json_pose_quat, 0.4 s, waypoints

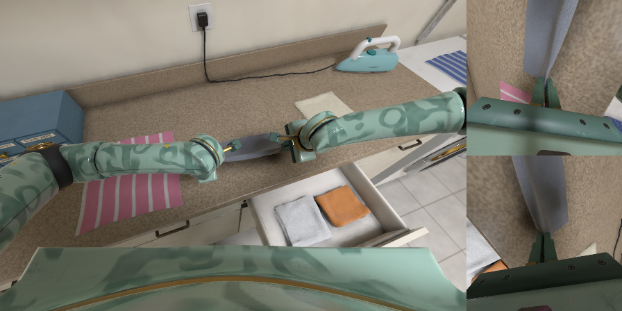R 452 -172 959, 44 12 -89, 87 20 46, 4. L 392 85 960, 45 10 -89, -86 -20 -46, 5. Base. Head 0 58. Camera 105 0 1460, 53 0 -85, 0 -100 0
{"right": {"position": [0.452, -0.172, 0.959], "rotation": [0.140, 0.601, 0.763, 0.189], "gripper": 0.004}, "left": {"position": [0.392, 0.085, 0.960], "rotation": [0.187, -0.762, 0.602, -0.149], "gripper": 0.005}, "base": [0.000, 0.000, 0.000], "head": [0.000, 1.013]}

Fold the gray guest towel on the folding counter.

{"right": {"position": [0.431, -0.178, 0.938], "rotation": [0.165, 0.595, 0.756, 0.218], "gripper": 0.000}, "left": {"position": [0.371, 0.081, 0.939], "rotation": [0.216, -0.754, 0.596, -0.174], "gripper": 0.000}}
